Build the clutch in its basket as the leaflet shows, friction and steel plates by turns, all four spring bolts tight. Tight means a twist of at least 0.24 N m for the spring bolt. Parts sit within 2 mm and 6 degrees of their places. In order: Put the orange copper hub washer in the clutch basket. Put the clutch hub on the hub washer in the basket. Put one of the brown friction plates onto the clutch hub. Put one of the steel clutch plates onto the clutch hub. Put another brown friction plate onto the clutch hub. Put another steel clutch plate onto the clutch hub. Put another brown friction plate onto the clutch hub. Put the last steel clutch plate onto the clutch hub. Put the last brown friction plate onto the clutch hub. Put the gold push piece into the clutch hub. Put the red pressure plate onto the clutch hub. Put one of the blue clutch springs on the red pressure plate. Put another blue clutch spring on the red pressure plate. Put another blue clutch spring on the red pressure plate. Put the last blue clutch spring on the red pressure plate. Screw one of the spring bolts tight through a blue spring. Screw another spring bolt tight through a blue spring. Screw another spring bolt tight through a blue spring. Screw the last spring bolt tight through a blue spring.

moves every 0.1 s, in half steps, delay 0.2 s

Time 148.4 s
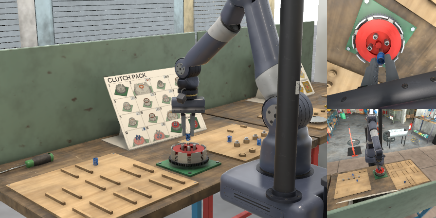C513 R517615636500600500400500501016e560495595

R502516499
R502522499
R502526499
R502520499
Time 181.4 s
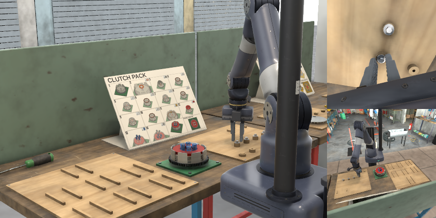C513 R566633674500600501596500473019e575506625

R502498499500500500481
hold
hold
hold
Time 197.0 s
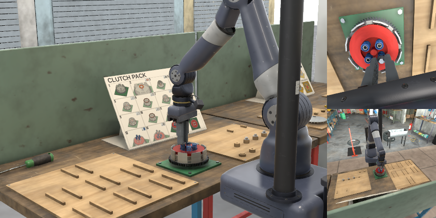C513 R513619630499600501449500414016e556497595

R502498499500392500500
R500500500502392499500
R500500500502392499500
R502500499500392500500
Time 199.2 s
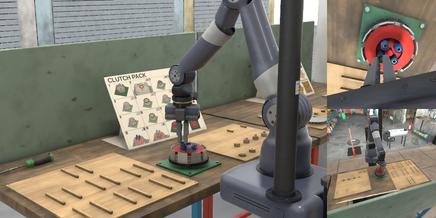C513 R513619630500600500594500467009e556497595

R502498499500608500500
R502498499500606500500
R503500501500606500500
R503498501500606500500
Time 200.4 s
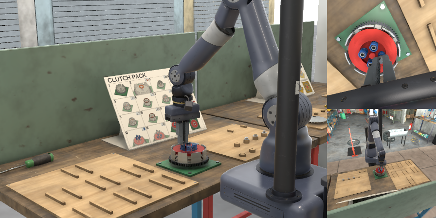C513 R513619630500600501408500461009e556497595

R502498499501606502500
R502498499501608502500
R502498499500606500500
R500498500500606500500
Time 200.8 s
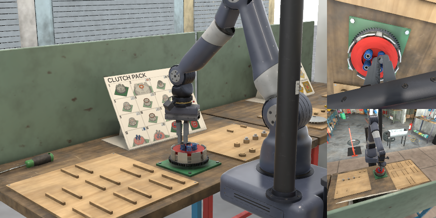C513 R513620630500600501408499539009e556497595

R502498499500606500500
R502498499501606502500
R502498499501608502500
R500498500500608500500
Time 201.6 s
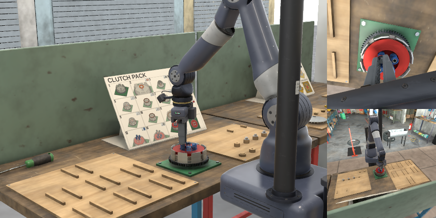C513 R513620630500600501539499592009e556497595

hold
R502500499
R502500499500492500500
R502500499500454500500
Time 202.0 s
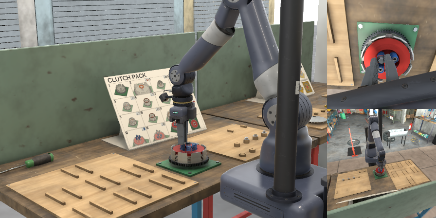C513 R513619630500600501543499590016e556497595

R502500499500414500500
R500498500500398500500
R500498500500394500500
R502500499500392500500
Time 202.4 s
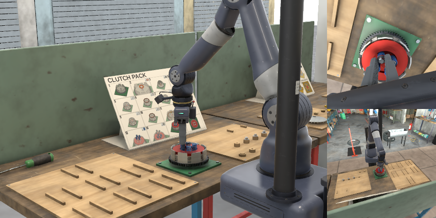C513 R513620630500600501501499600016e556497595

R502500499500392500500
R503498501500394500500
R503498501500394500500
R502500499500392500500
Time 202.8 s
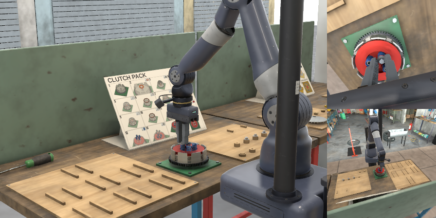C513 R513620630500600501429499570016e556497595

R502500499500392500500
R502498499500394500500
R502498499500394500500
R500500500499392498500
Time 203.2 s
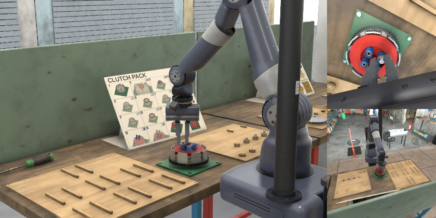C513 R513620630500600501400500497016e556497595

R501500502499392498500
R503498501500392500500
R502498499500392500500
R502500499500394500500
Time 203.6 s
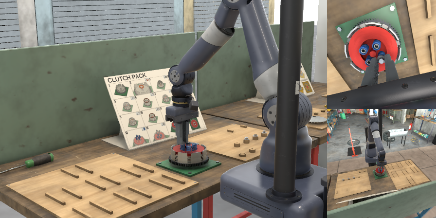C513 R513620630500600501433501426016e555497595

R502500499500394500500
R502500499500394500500
R500498500500392500500
R501498502500392500500
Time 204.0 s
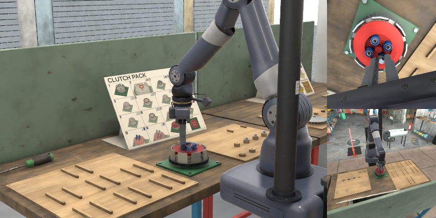C513 R513620630500600501507501400016e556497595

R503498501500392500500
R502500499500392500500
R502500499500394500500
R502500499500394500500
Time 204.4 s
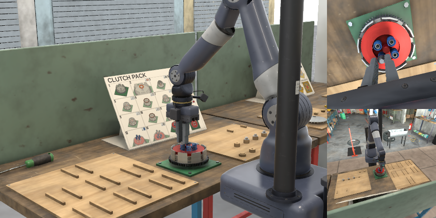C513 R513619630500600501577500436016e556497595

R502500499500400500500
R502504499500436500500
R503508501
R503506501
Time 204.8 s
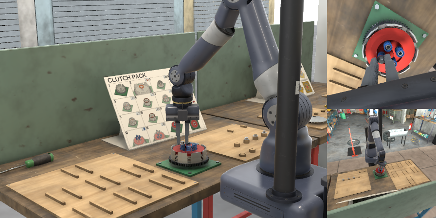C513 R513620630500600500600500505016e556497595

R502506499500500500484
hold
hold
hold
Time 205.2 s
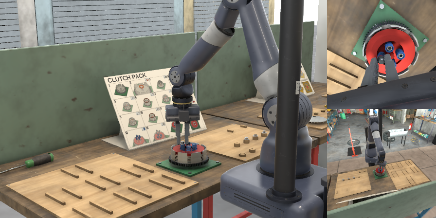C513 R513620630500600501600500509013e555497595

hold
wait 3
R503506501500546500500
R503506501500590500500
R503506501500608500500
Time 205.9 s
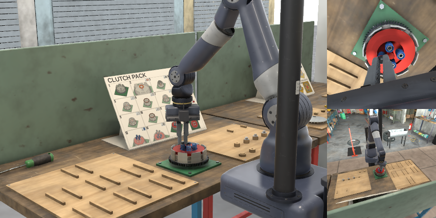C513 R513620630500600501600500505009e555497595

R502506499500610500500
R502508499500608500500
R502508499500608500500
R503508501500610500500
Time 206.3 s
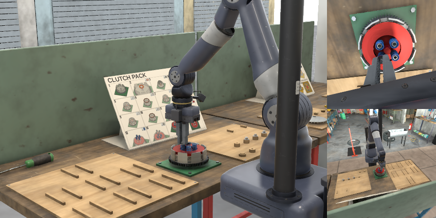C513 R512620630500600501575501434009e555497595

R502508499500610500500
R502508499500610500500
R502508499500608500500
R502508499498608501500
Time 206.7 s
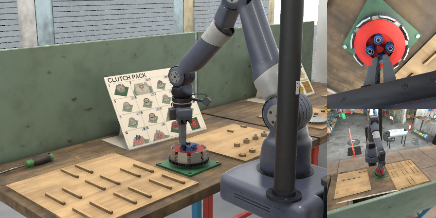C513 R512620630500600501504501400009e555497595

R502508499499608503500
R502508499501610502500
R502508499500610500500
R502510499498610501500
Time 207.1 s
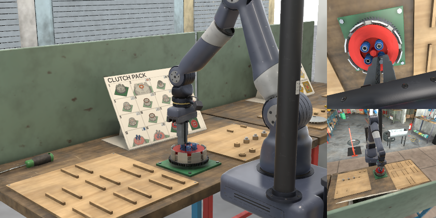C513 R512620630500600501432500427009e555497595

R502510499498608501500
R502510499500608500500
R502510499500610500500
R504510499498610501500
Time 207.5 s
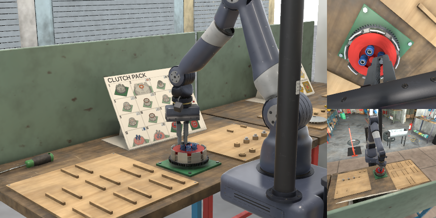C513 R512620630500600501400500499009e555497595

R504510499499610503500
R502510499500608500500
R502510499500608500500
R502510499500610500500
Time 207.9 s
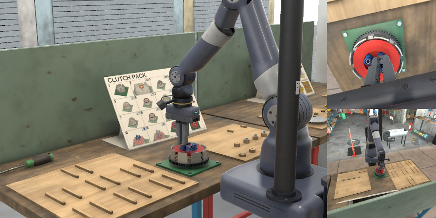C513 R513620630499600501430499571009e555497595

R502510499498610501500
R502512499498608501500
R502510499500602500500
R502504499500568500500
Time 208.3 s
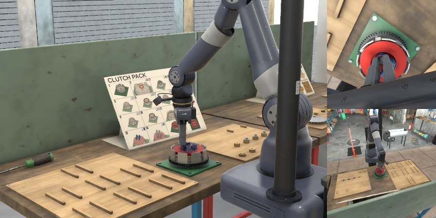C513 R512620630500600500512500599009e555497596

R502498499500532500510
R502496499500512500507
hold
hold
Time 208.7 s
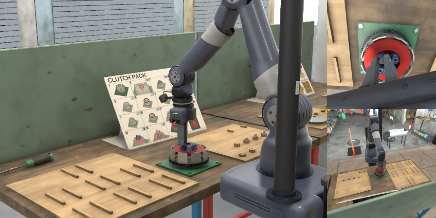C513 R513620630500600501542499591016e555497595

R503500501500492500500
R503500501500456500500
R502500499500416500500
R502498499500396500500
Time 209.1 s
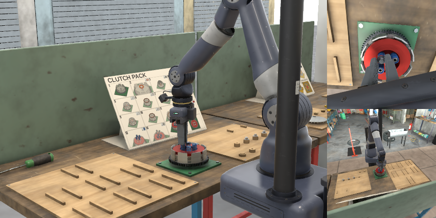C513 R513620630500600501537499593016e555497595

R502498499500392500500
R502500499498392501500
R500500500498392501500
R501500502500394500500
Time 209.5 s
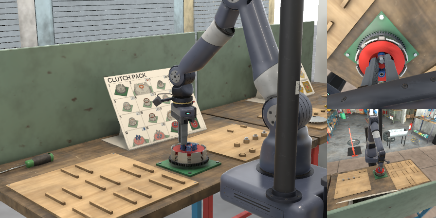C513 R513620630500600501462499592016e555497595

R502500499500394500500
R502498499500392500500
R502498499500392500500
R502500499500392500500
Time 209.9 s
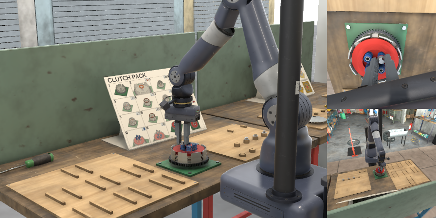C513 R513620630500600501404500527016e555497595

R502500499500392500500
R503498501500392500500
R503498501500394500500
R500500500500394500500
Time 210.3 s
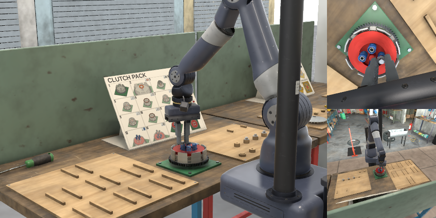C513 R513620630500600501409500458016e555497595

R500500500500394500500
R502500499500394500500
R502498499500392500500
R502498499500392500500
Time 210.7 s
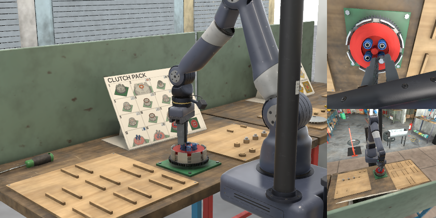C513 R512620630500600501467501406016e555497595

R503498501500394500500
R503500501500392500500
R502500499500392500500
R502500499500392500500
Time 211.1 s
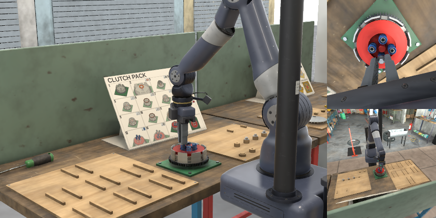C513 R513620630500600500545501411016e556497595

R502498499500394500500
R501498502500392500500
R500500500500400500500
R502506499500438500500
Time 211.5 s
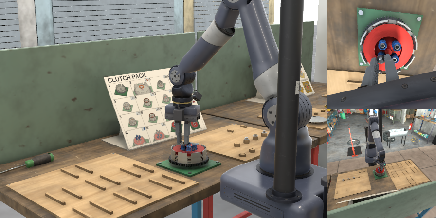C513 R513620630500600500598500481016e556497595

R502508499
R503506501501496502500
R503506501500500500484
hold
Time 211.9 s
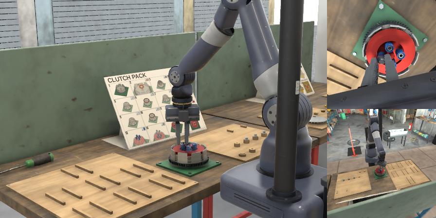C513 R512620630500600501600500508016e555497595

hold
R502506499
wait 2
R502512499500516500500
R502518499500536500500
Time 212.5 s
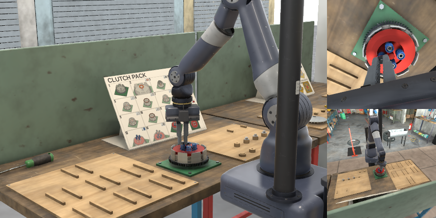C513 R512620630500600501600500509009e555497595

R502520499500568500500
R504520499500596500500
R504522499498608501500
R504522499498608501500
